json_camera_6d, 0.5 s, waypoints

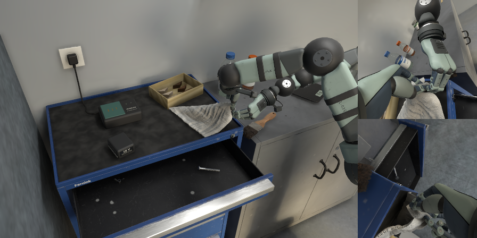R 215 -11 1047, -80 22 56, -36 57 -74, 0, tips 10 40 104, 18 38 104, 0 47 108, -10 44 102. L 197 -45 1022, 0 79 61, -35 57 -74, 0, tips 13 -35 104, 13 -48 106, 5 -38 53, -8 -36 47. Camera 806, 0 -79 -61
{"right": {"position": [0.215, -0.011, 1.047], "rotation": [0.487, 0.787, 0.378, -0.356, 0.574, -0.737], "gripper": 0.000, "thumb": [0.010, 0.040, 0.104], "index": [0.018, 0.038, 0.104], "middle": [0.000, 0.047, 0.108], "ring": [-0.010, 0.044, 0.102]}, "left": {"position": [0.197, -0.045, 1.022], "rotation": [0.936, 0.216, -0.279, -0.353, 0.568, -0.743], "gripper": 0.000, "thumb": [0.013, -0.035, 0.104], "index": [0.013, -0.048, 0.106], "middle": [0.005, -0.038, 0.053], "ring": [-0.008, -0.036, 0.047]}}

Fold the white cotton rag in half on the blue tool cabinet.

{"right": {"position": [0.213, -0.011, 1.048], "rotation": [0.487, 0.788, 0.375, -0.357, 0.572, -0.738], "gripper": 0.000, "thumb": [0.017, 0.070, 0.087], "index": [0.016, 0.023, 0.095], "middle": [0.004, 0.031, 0.099], "ring": [-0.010, 0.039, 0.100]}, "left": {"position": [0.197, -0.044, 1.023], "rotation": [0.936, 0.213, -0.281, -0.353, 0.566, -0.745], "gripper": 0.000, "thumb": [0.017, -0.063, 0.088], "index": [0.019, -0.017, 0.088], "middle": [0.005, -0.038, 0.053], "ring": [-0.008, -0.036, 0.047]}}
